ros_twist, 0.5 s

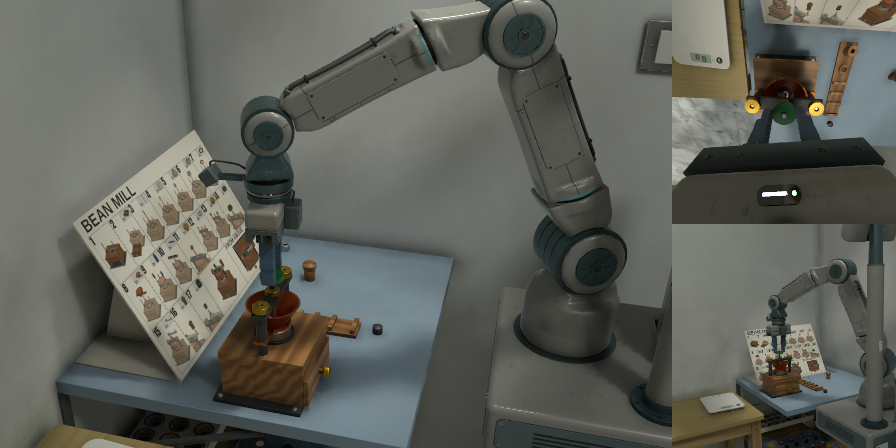R 503 190 202, 0 1 -100, 13 -99 -1, 35. Camera 169 1090 767, 23 -86 -46, -97 -26 1

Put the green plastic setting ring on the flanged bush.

twist: {linear: {x: -0.001, y: -0.001, z: -0.026}, angular: {x: 0.00, y: 0.00, z: 0.00}}
gripper: {position: 0.000}
